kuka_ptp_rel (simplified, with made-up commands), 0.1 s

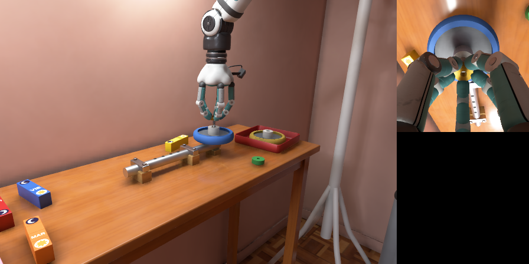R joints 0 63 74 0 43 -109, 700 -2 124, 0 0 -100, -32 95 0, 21, tips 0 -15 147, 16 -5 147, 11 16 147, -12 17 146, -18 -6 146. Torso joints 853. Camera 226 644 311, 61 -74 -29, -77 -64 1

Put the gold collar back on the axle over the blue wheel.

PTP_REL {A1 0.01, A2 0.26, A3 -0.14, A4 0.00, A5 -0.13, A6 -0.01}
GRIP(6.2)
